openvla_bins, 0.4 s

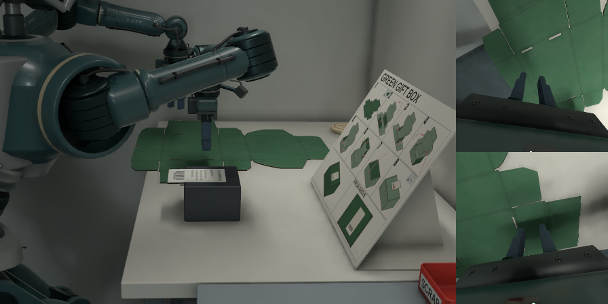R -53 -21 1466, -2 95 30, 7 30 -95, 29. L -145 -134 1667, -3 95 31, 83 19 -53, 25. Base. Camera 487, 2 -95 -30

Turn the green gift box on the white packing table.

128 128 128 127 129 128 59 150 151 157 128 121 126 0 128 128 128
